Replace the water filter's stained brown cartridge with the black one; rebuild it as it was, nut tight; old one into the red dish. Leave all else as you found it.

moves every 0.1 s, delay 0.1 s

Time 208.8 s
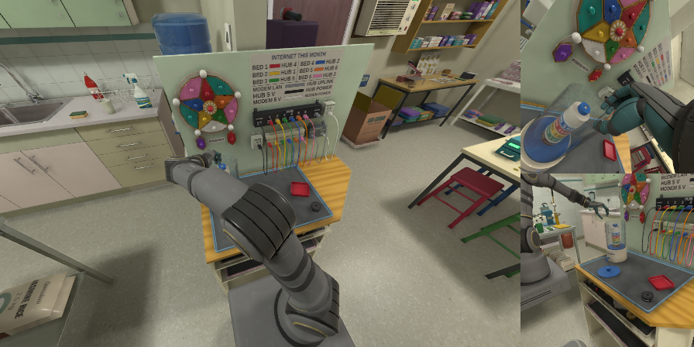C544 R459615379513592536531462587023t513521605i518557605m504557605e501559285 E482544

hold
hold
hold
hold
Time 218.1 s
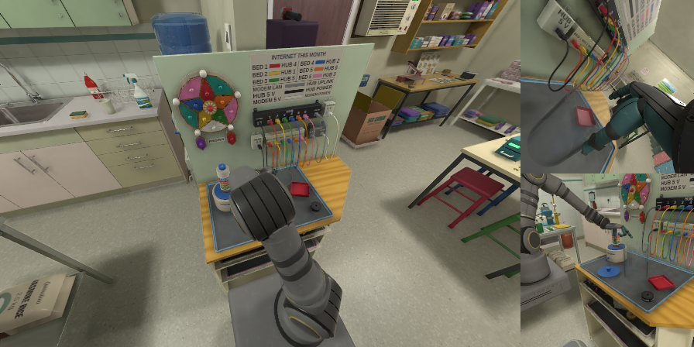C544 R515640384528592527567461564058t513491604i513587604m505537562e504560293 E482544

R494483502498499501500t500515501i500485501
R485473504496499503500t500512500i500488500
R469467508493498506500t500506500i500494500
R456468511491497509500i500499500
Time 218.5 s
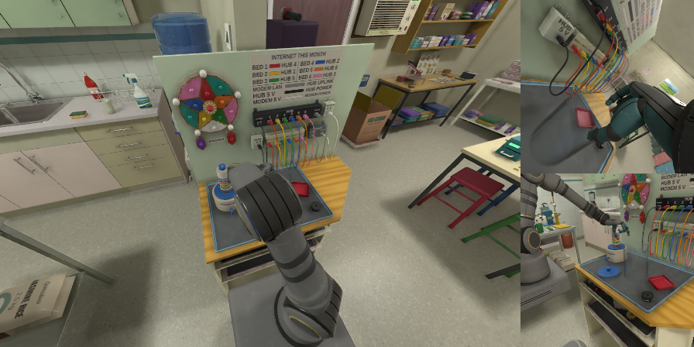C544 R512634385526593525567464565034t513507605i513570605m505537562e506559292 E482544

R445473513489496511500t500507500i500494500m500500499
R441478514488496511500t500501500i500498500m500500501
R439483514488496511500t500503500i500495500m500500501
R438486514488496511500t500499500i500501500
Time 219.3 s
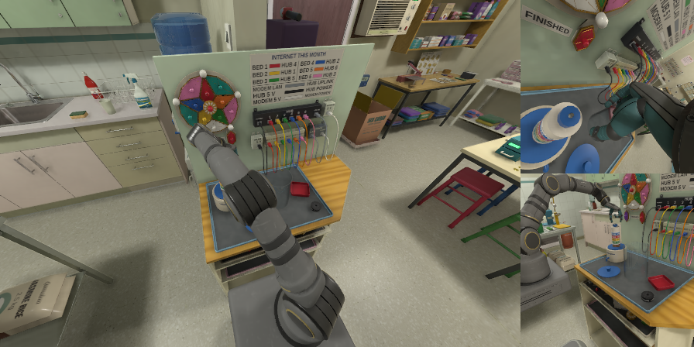C544 R469622394501600500566499575029t513510605i513567605m505537563e496574307 E482544

R478501505
hold
R499499501500500500500
hold
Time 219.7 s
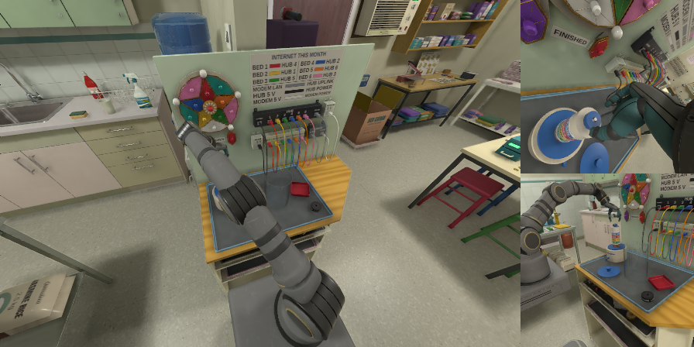C544 R463623396500600500565500576029t513510605i513568605m505537563e494579310 E482544

hold
hold
R501506500t500501500i500499500m500500499
R501512500
R501515500
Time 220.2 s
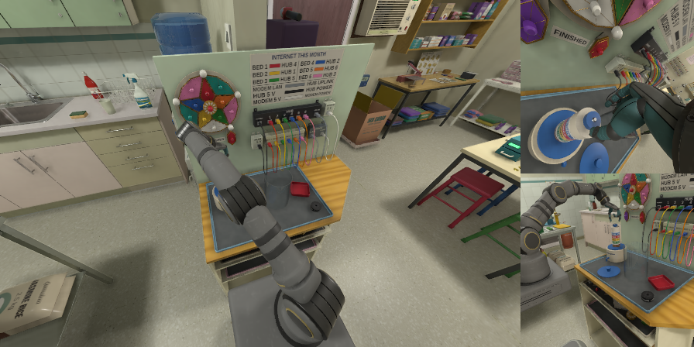C544 R463623396500600500565500576029t513510605i513568605m505537563e494579310 E482544

R501514500t500503500i500497500
R501512500t500505500i500495500
R501511500t500505500i500495500
Rt500505500i500495500
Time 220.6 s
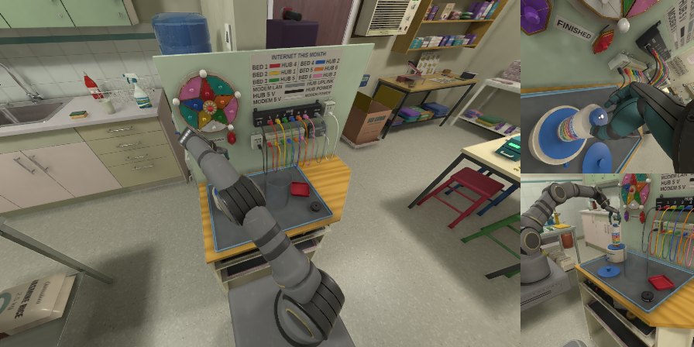C544 R463629396500600500565500576024t513514605i513564605m505537562e493579310 E482544

Rt500504500i500495500
Rt500504500i500495500
Rt500504500i500495500
Rt500502499i500497499
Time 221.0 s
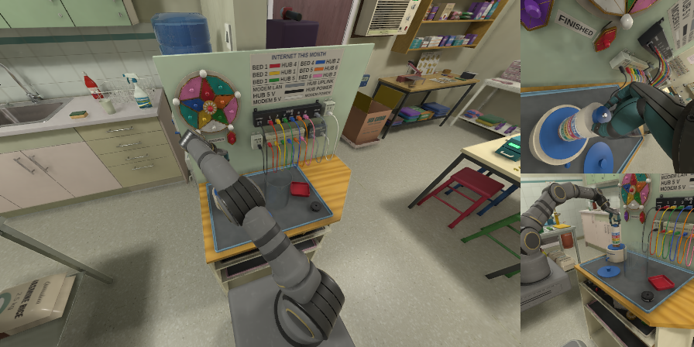C544 R463630396500600500565500576018t513518605i513559606m505536562e493579310 E482544

Rt500508498i501492498m500500499
Rt501515496i502486496m500500497
Rt501517496i502485496
Ri502484496m500500497
Rm500500497
hold
Rm500500497
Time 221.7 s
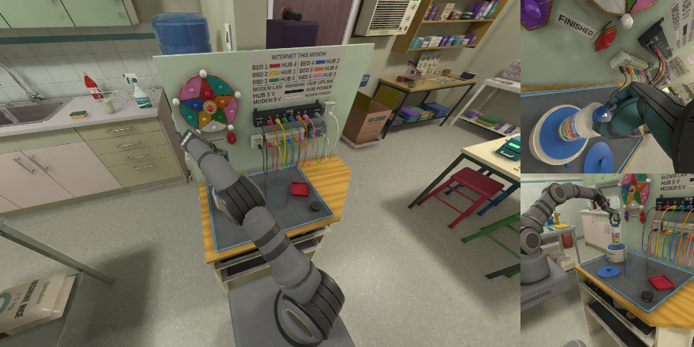C544 R463630396500600500565500576015t513519604i513557605m505537558e493579310 E482544

hold
R501500500500499501500
R501500500500495501500m500500498
R500500500500489500500
R500500500500480500500
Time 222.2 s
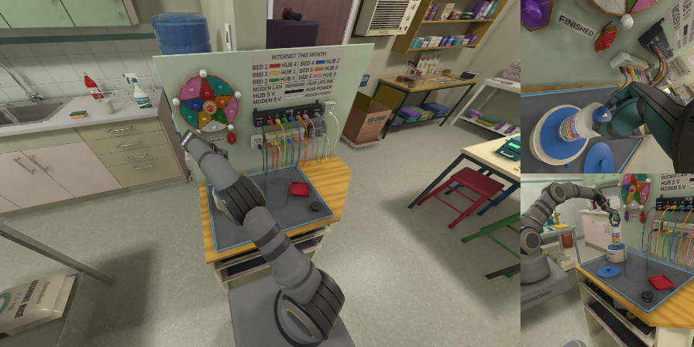C544 R463630396500600500564500577015t513519604i512557605m505537555e494578309 E482544

R500499499501473500500m500501499
R501499499501468500500
R501499500501466500500
R501499500500465500500
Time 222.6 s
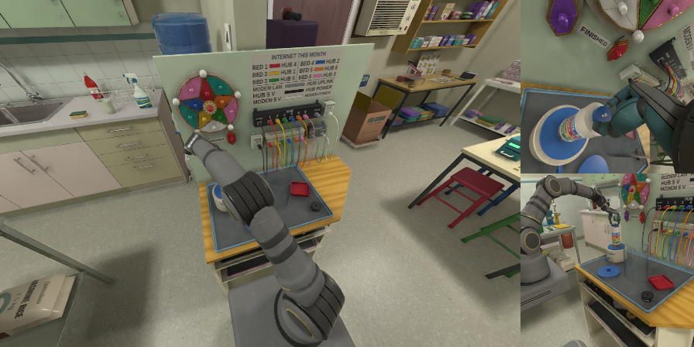C544 R463630395500600501540499592016t513520604i512558605m505537553e498571305 E482544

R501498501500465500500
R501498501500466500500
R501499501500466500500
R501498501500466500500
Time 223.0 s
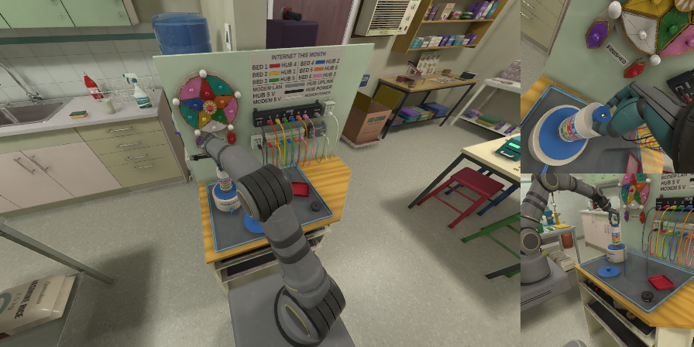C544 R463630395500600501494499600016t513519604i512558605m505538553e508564304 E482544

R502498501500465500500
R502498501500465501500
R502498501500466501500
R502498501500466501500
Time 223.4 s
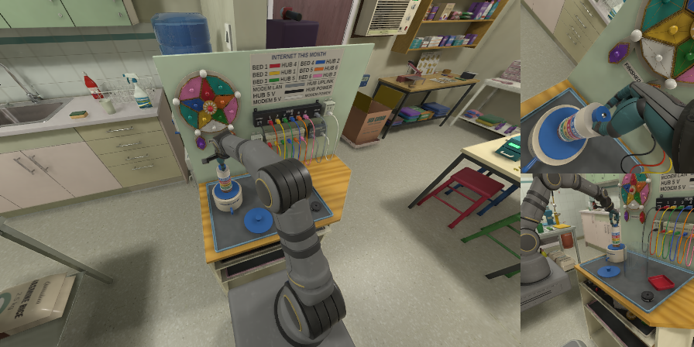C544 R463630395500600501458499591016t514519604i512557605m505538553e515564307 E482544

R502498501500466500500t499516496i503484495
R502498501500465500500
R502499501500465500500
R503499501500465501500
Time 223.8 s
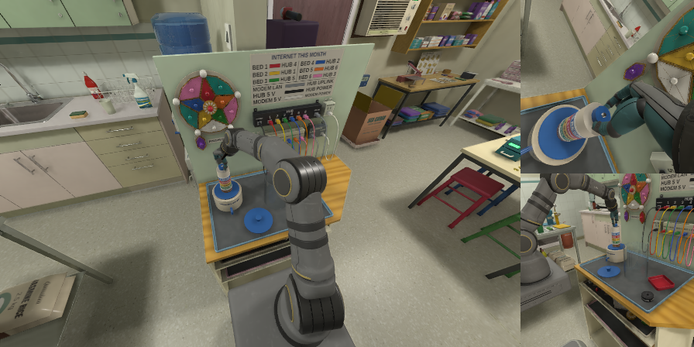C544 R463630395500600501425499567016t513519604i513557605m505538553e524567314 E482544

R503500501499465501500
R502500501499466500500
R501500501499468499500
R501500501499477499500
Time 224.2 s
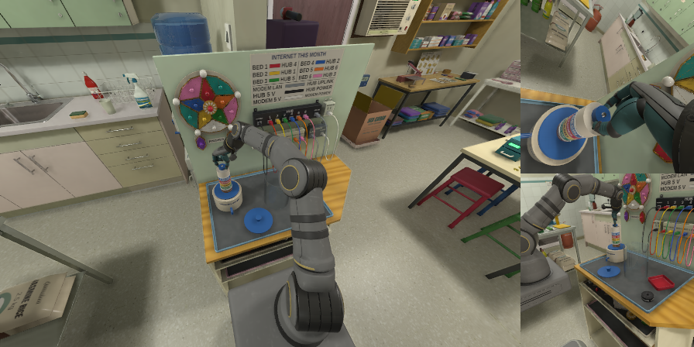C544 R463630395499600501403499526016t513520604i514558605m505538553e528578324 E482544

hold
hold
hold
hold
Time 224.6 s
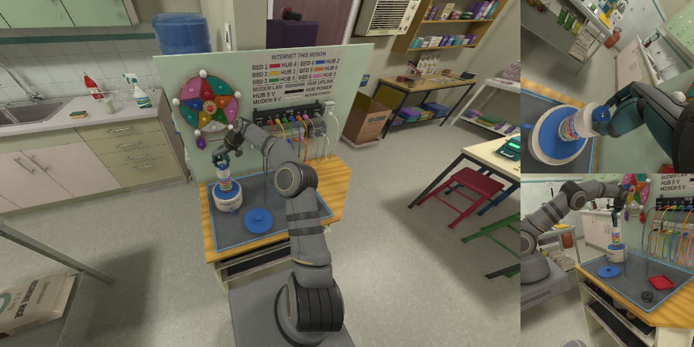C544 R463630396499600500401499510016t513519604i514558605m505538553e526582327 E482544

R502501500500503499500t499508498i500492498
R502501500500509500500t501500500i500499500
R504500500500529501500t500499500i500501500
R505500501500549502500t500498500i500501500
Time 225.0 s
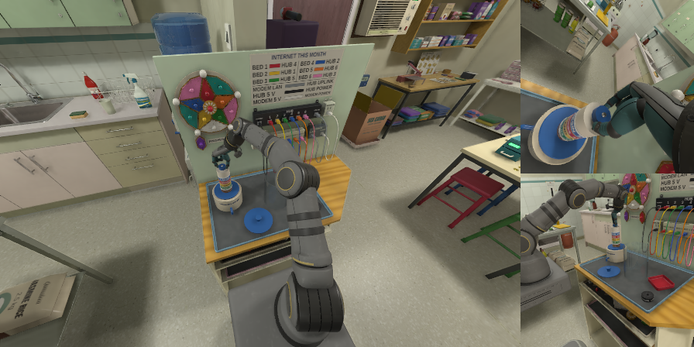C544 R463630395499600501401499516017t513518604i513559606m505538553e527580326 E482544

R504496501500564503500t500498500i500502500
R501493501500569504500t500497500i500502500
R499492502501567503500t500495500i500506500m500499503
R498493502502564502500m500499506
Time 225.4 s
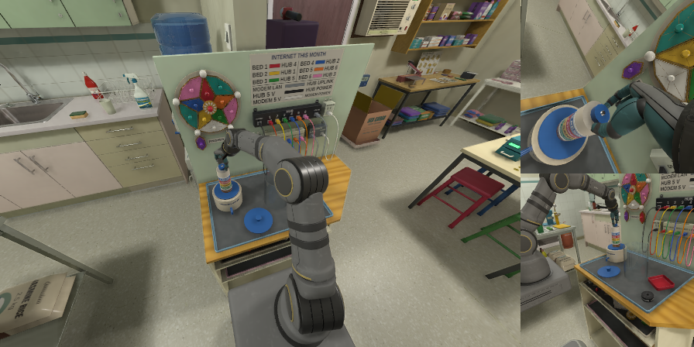C544 R463629396497600501438497579021t513516604i514562606m505538553e524566313 E482544

R497496500502564500500t499497500i499503500m500499506
R498500498501567499500t499502500i499498500m500500507
R498503497500570498500t499506500i499495500
R499505497497570498500i500494500
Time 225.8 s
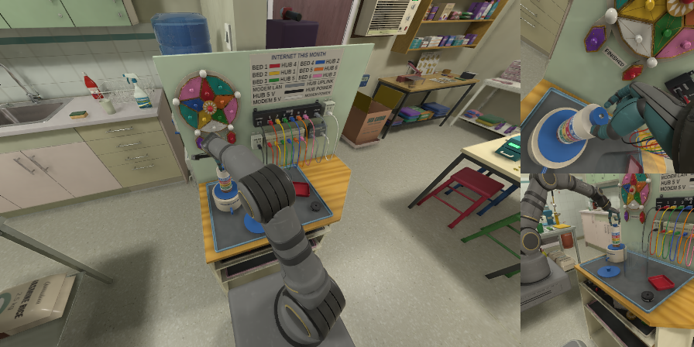C544 R463629396498600503523497597023t513515604i513564606m505536562e501567303 E482544

R499505498497537499500t500505500i500493500
R499504500498490499500t501499500i500493500e508495502
R501500500500450498500t501500500i500497499e534468491
R501497500503432498500t501505499i501493498m500500499
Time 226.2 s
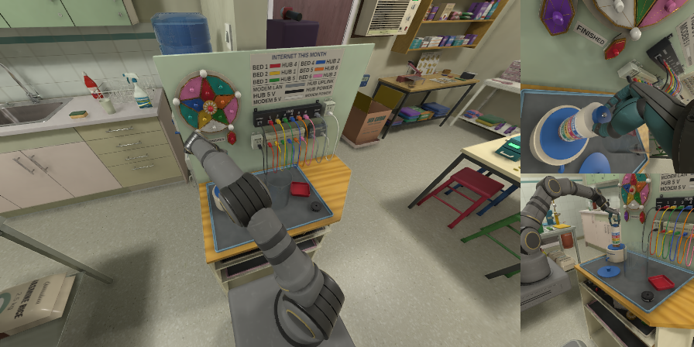C544 R463630395500600501541499591019t512517605i512559606m505536563e496573305 E482544

R500495501504430499500t501511498i502490497m500500497
R500493503504433500500t500513497i502487497
R501493504503436501500m500500497
R502493503502436502500i502487497m500500497
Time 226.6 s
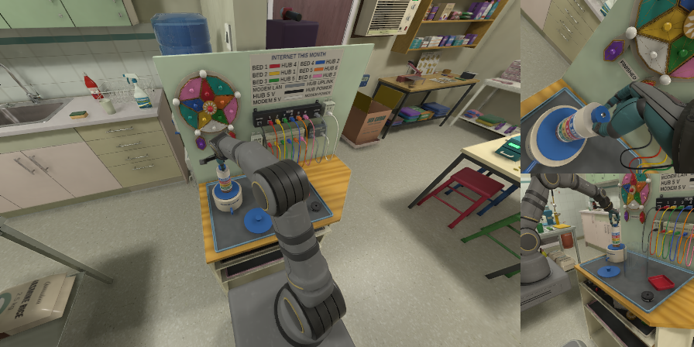C544 R463629395500600503462497592017t513518604i513558605m505537560e512563305 E482544

R503495502500434503500t500508498i501492498m500500499
R504499501498431501500t500502500i500499500m500500501
R504503500498444499500t500499500i500501500m500500502
R502503500498486498500t500499500i500501500
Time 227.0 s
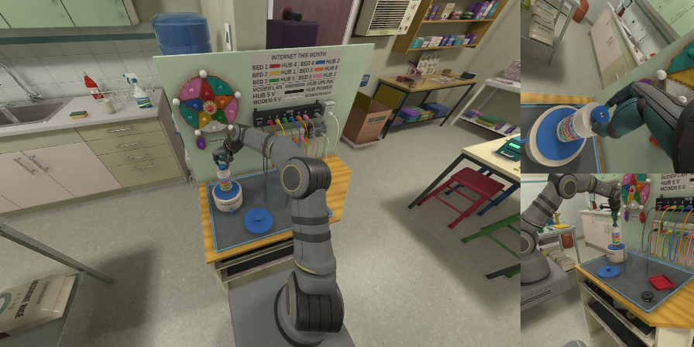C544 R463629396498600502405497530018t513518604i513561606m505537559e529575322 E482544

R500501499498531499500t499498500i500501500
R500496498499560502500t500497500i500501500
R501493500501569505500t500495500i500506499m500500501
R501492503502568504500i500505500m500500502
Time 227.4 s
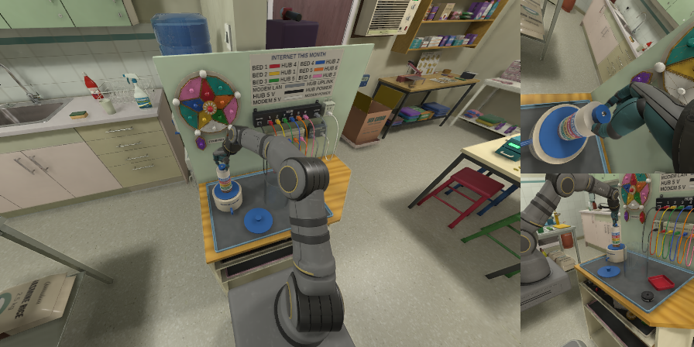C544 R463630395499600501424499564021t513516604i513562606m505537560e526569317 E482544

R499492504502566502500
R497496500502567500500i500501500
R496500495502569499500t500503500i500497500m500500501
R498504496500571499500t500506500i500495500
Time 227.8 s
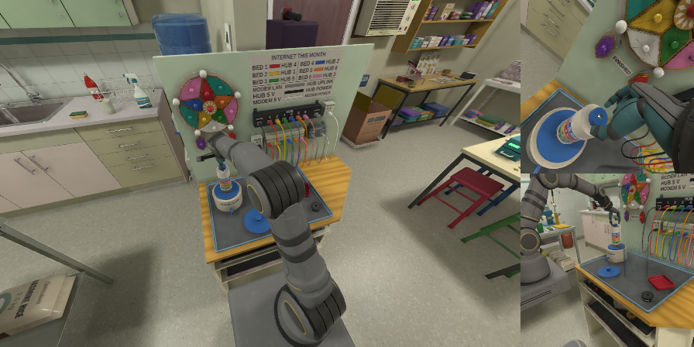C544 R463629395498600503504497600026t513513604i513566605m505537562e505564303 E482544

R501505501497569499500t500505500i500495500
R502505502496551500500t500504500i500494500
R501504501497528500500t500504500i500494500
Rt500499500i500494500
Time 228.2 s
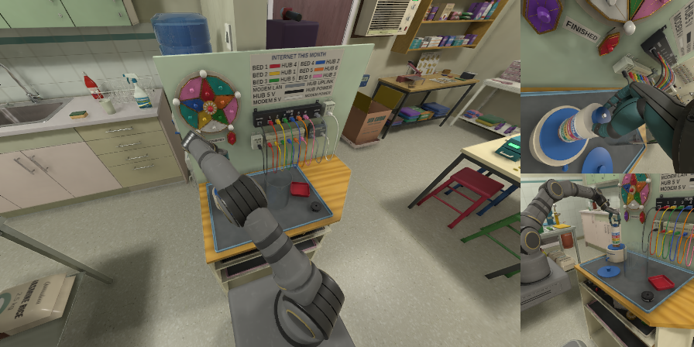C544 R463630395499600500564500577018t512518604i513559606m506536562e493578308 E482544

Rt501500500i500498500
Rt501505499i501494498m500500499
R500500500500498500500t501510498i501489497m500500497
R500500498500481499500t501512498i501487497
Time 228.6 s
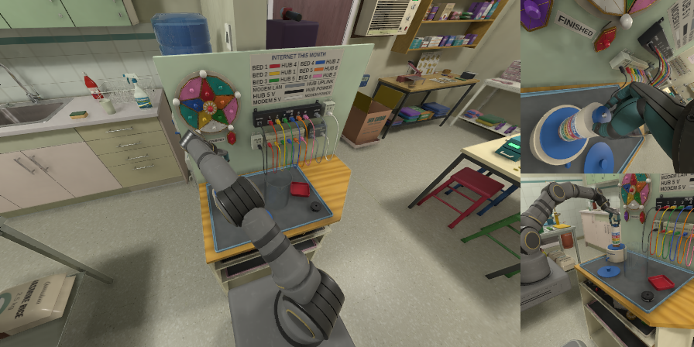C544 R463630395500600500565500576016t512519604i513558605m506537561e493579309 E482544

R499499496501457499500m500500497
R500497497502438499500i502487497m500500497
R501495500504430499500
R501493502504430499500m500500497
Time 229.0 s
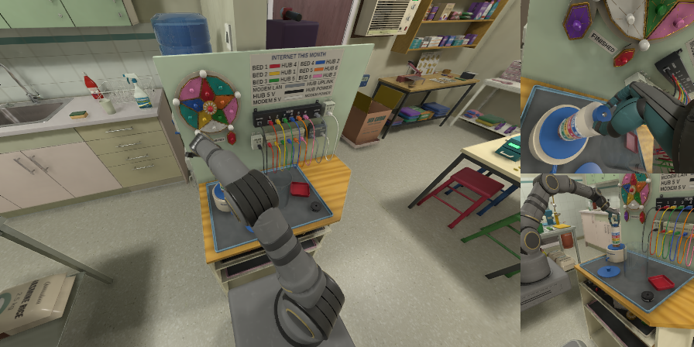C544 R463630395500600501520499598015t513520604i512559606m506537558e499569304 E482544

R502491504504433500500
R502491504502435501500
R503491504501435503500m500500498
R504493502500434503500t499507499i501492498m500500499
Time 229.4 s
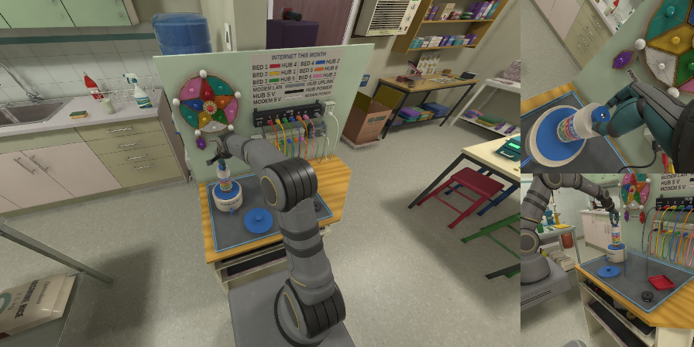C544 R463629395500600503443497582016t514519605i512557606m506537555e517563307 E482544

R504498501499431501500t499502500i500499500m500500501
R504501500499447499500t499500500i500501500m500500501
R503501500499490499500t499499500i500501500
R501499500499535500500t499498500i500501500
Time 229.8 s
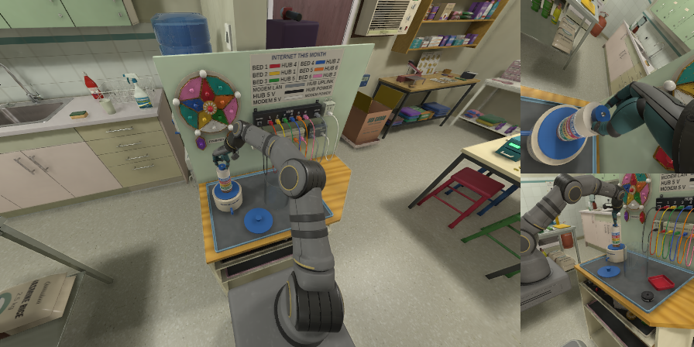C544 R463630395499600501403498525017t514519605i512560606m506537555e528575322 E482544

R501495500500562503500t499497500i500501500
R502492501501569504500t500493499i500508499m500500502
R501492503502568504500t500495500m500500504
R498493502502566502500m500500505
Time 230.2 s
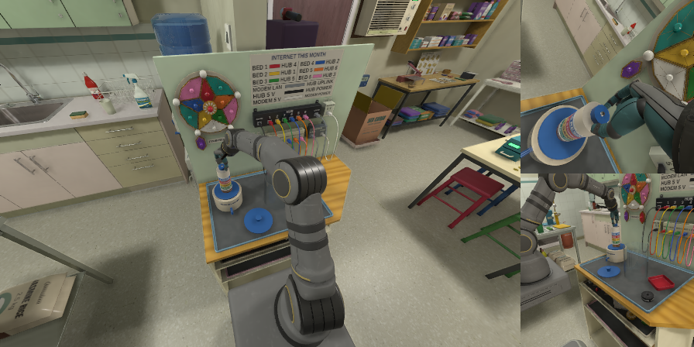C544 R463629396497600502449497586026t513513604i512566605m506536557e518563308 E482544

R497497500502567500500i501501500m500500504e447505476
R498500498501569499500t499505500i500497500m500500503
R499504497499572498500t499506500i500495500
R499506497497565499500t500506500i500495500
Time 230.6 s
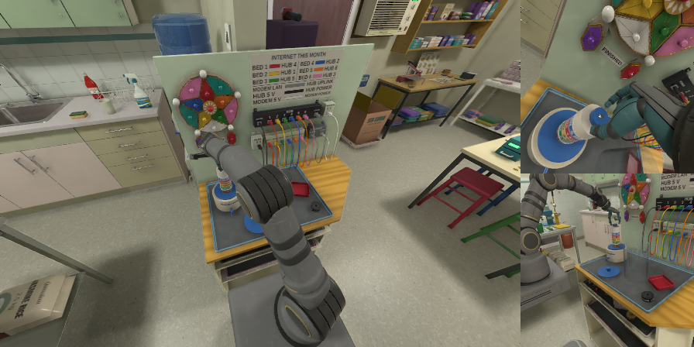C544 R463628396498600503517497598025t513514605i513566605m506536561e505565303 E482544

R499505498497525499500t500505500i500495500
R501503500498478499500t500505500i500495500
R503498501501443499500t500505500i500495500
R503495500503431498500t500501500i500499500
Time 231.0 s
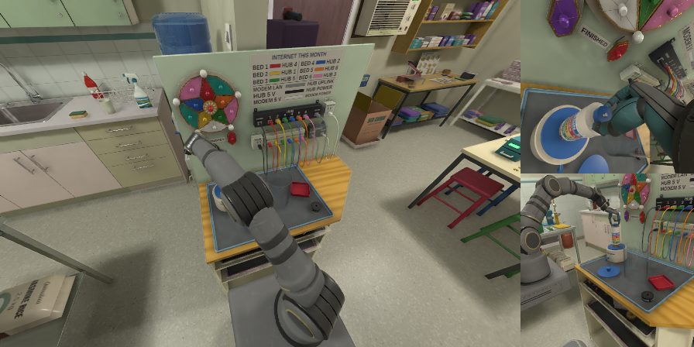C544 R463630395500600500536500593017t513520605i512561605m506536562e497572305 E482544

R502494502504430499500t500506498i501496499
R502492504504433500500t499511497i501491498m500500498
R503492505503435501500t499513496i501488497m500500497
R503493504502435503500
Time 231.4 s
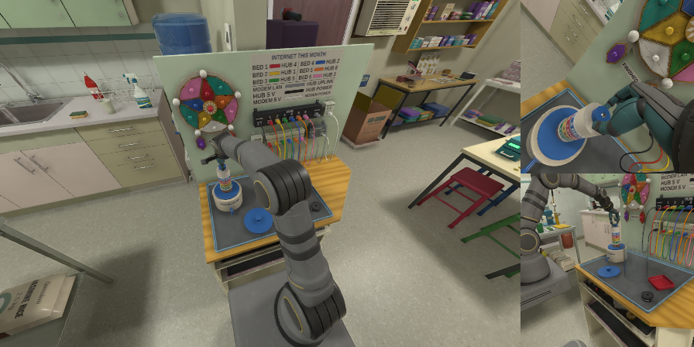C544 R463629395500600503457497590015t514520605i513559605m506536561e513563305 E482544

R504496503500433502500t500507499i501495499m500499500
R504500502499430500500t499500500i501501500m500500502
R503502501498454499500t499499500i500502500
R501502500498500499500t499498500i500502500
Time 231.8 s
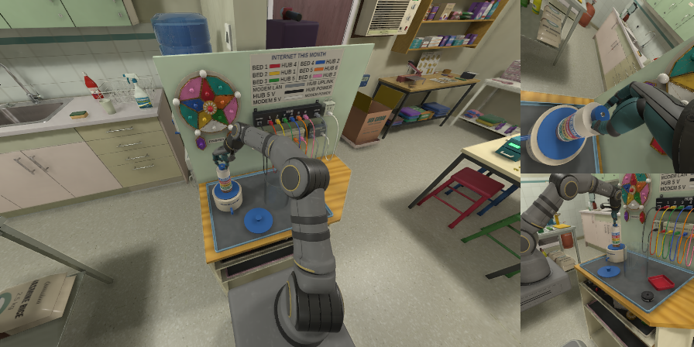C544 R463629395498600501404498526017t515520605i513561605m506536561e528576323 E482544

R500499499499542501500t499497500i500502500
R500495499500565503500t500497500i500502500
R501492501501569504500t499494500i500504500
R500491503502567503500m500500501
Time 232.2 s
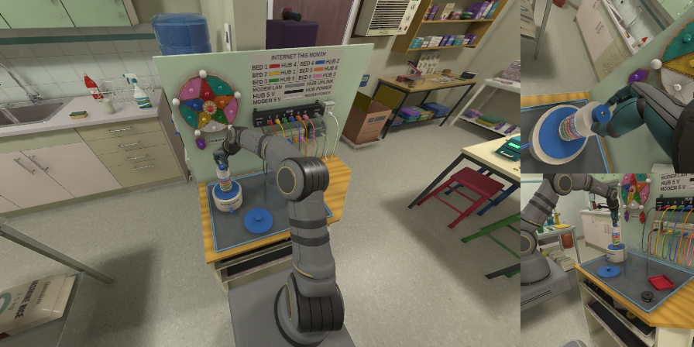C544 R463629396498600501436498577022t514516605i513564605m506536561e522565311 E482544

R498493503502565501500
R497498498502567500500i500501500
R497502496502570499500t499506500i500496500
R499504498499571499500i500495500
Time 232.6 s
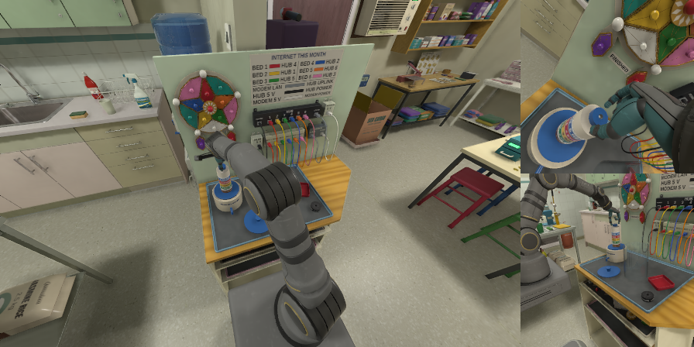C544 R463628395498600503500497600026t513513605i513566605m506536562e509563303 E482544

R501505502497565499500
R502505502496544500500t500506500i500495500
Rt501501500i500495500
R501502499499507499500
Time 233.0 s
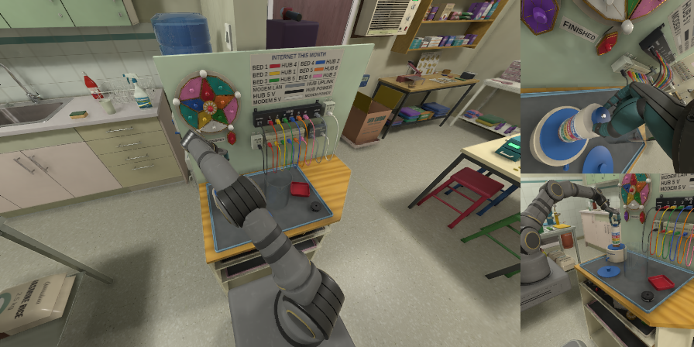C544 R463629396499600501563500577017t511518605i513560605m506536562e494577307 E482544

Rt501504499i500498499
R500502500499500499500t501510498i501494499m500500499
Rt501514497i501490497m500500497
Rt501514497i501488497
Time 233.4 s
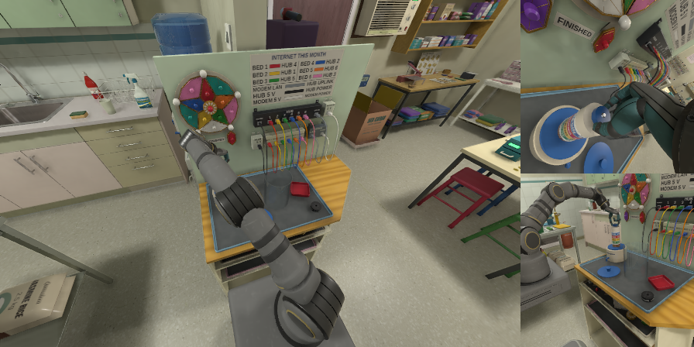C544 R463629395500600501566500576016t512519604i513559605m506536562e492579309 E482544

R501501500500495500500m500500497
R500501498500474500500m500500497
R500500497501450499500t502513497
R500498498503434498500m500500497
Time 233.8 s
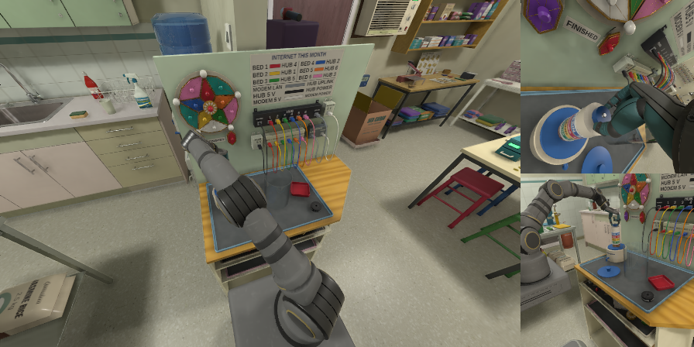C544 R463629395500600500552500585015t512520604i512559605m506537558e494576307 E482544

R501496501504429498500
R501494503504431499500t499511497m500500497
R501492505503434500500
R502493505502435502500
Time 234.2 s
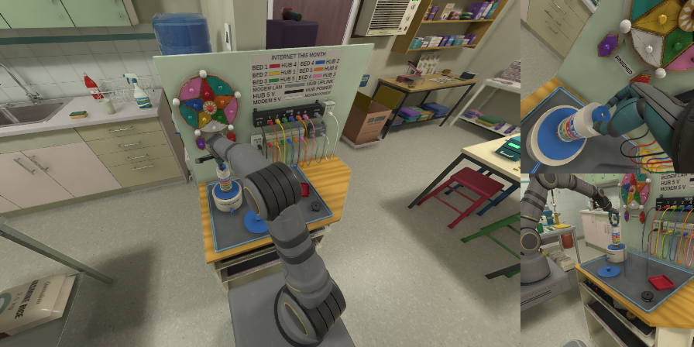C544 R463629395501600503473497596015t513521604i512559605m506537554e509563303 E482544

R503493504501435503500m500501499e556520542
R504496502500433503500t500506499i501495499
R504500501499431500500t500501500i500501500m500500501
R503503501499458499500t500499500i500501500m500499501
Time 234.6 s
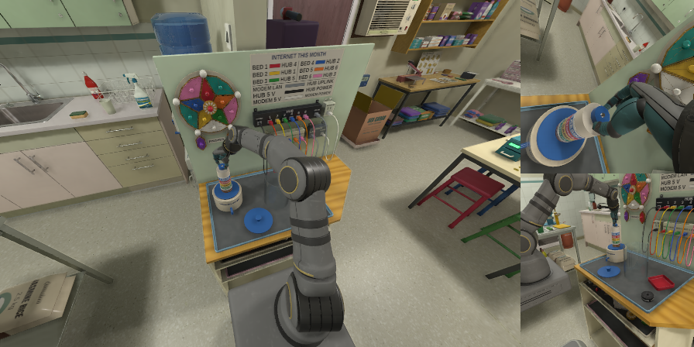C544 R463629395498600502408497539017t513520604i512560605m506537553e528572320 E482544

R501502500498504499500i500501500
R500498499499546501500t499497500i500501500
R501494500500566503500t500496500i500503500
R502492502501569504500t500494500i500506500m500500503
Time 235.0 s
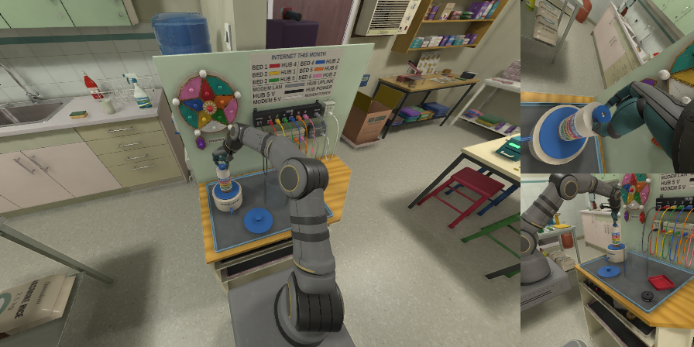C544 R463629395499600500416499554019t513518604i512562605m506536554e527572319 E482544

R500492503502567503500i500506500m500500505
R498494502502566501500i500503500m500500505
R497498499502568500500m499500505
R498501498501570499500t500506500i500495500m499500504
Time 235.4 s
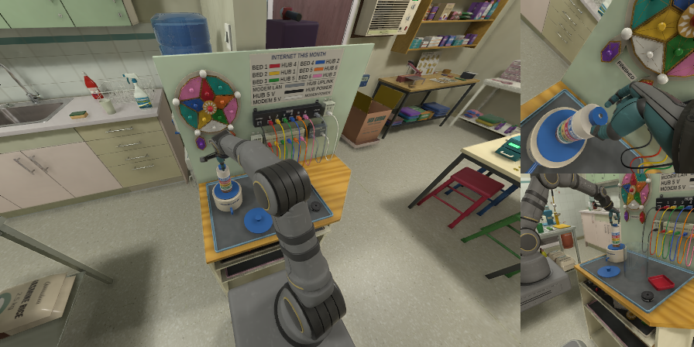C544 R463628396498600503482497598027t513513604i512567605m506536559e513563305 E482544

R499505497499572499500t500506500
R499506497497555499500i500495500
R500505499497510499500t500504500i500494500
R501502500499465499500t500504500
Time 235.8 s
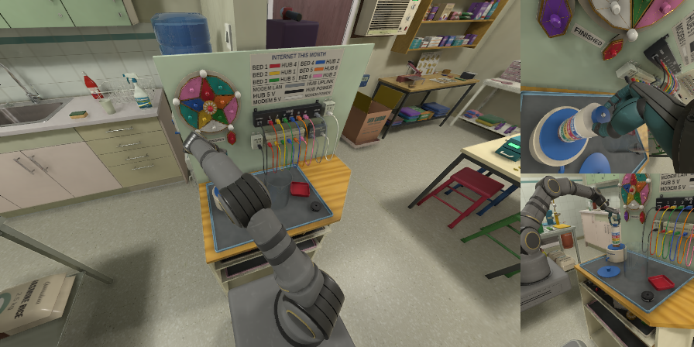C544 R463629395500600502554499584019t513518604i512562605m505536562e496572305 E482544

R502497500502437498500i500499500
R502495500504431498500t500501499i501497499
R501493503504432499500t499506498i501492498m500501499
R502492505503434500500t500510498i502487497m500500497
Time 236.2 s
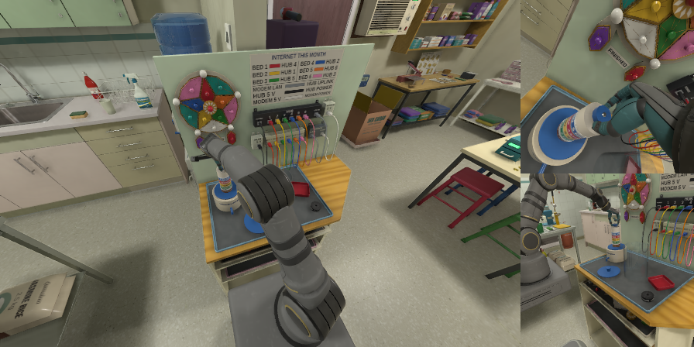C544 R463629395500600503489497599016t514520604i513560605m505536562e506564303 E482544

R503493505502435502500t500511497
R503493503501435503500t500510498i501491498
R504497502499432502500t499505499i500497499m500500501
R504501500498433499500t499500500i499501500
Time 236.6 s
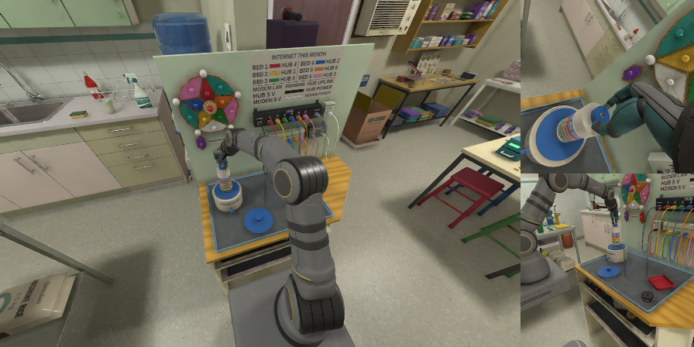C544 R463629395498600503422497563015t515519604i513558605m505536559e523565312 E482544

R503502500498467499500t499499500i500502500
R501502500499513499500t499498500i500502500
R499497499499552501500t499497500i500501500
R500494499500567504500t500495500i500504500
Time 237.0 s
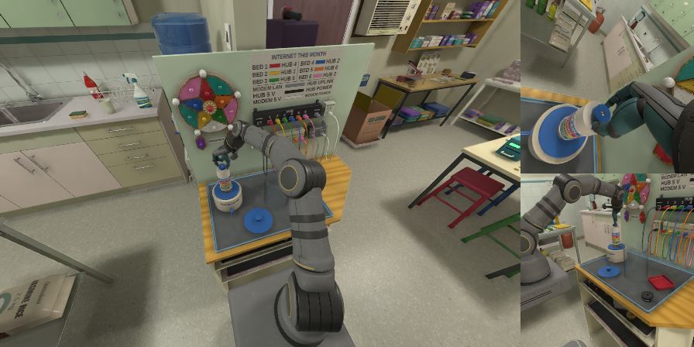C544 R463630395500600500413500549019t514518604i513562605m505536561e526571318 E482544

R501492502502569505500t500495500i500505500m500500501
R500492504502566503500t499496500
R498494502502566501500m500500501
R496498497502568499500
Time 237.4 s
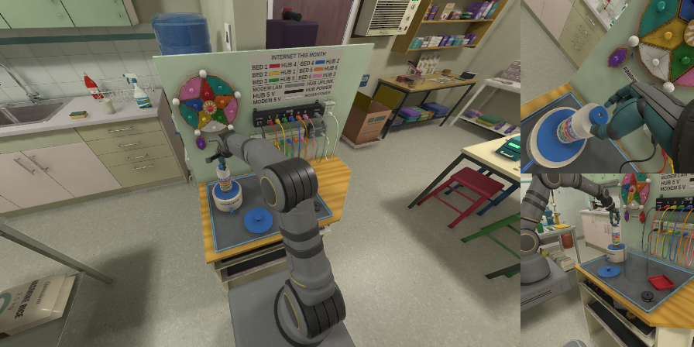C544 R463628396497600502476497597026t513513604i513566605m505536562e512563304 E482544

R498503495501570498500t500506500i500495500
R500505499498571498500t500505500
R502505502496560500500t500505500i500495500
R501505501496537500500t500504500i500495500
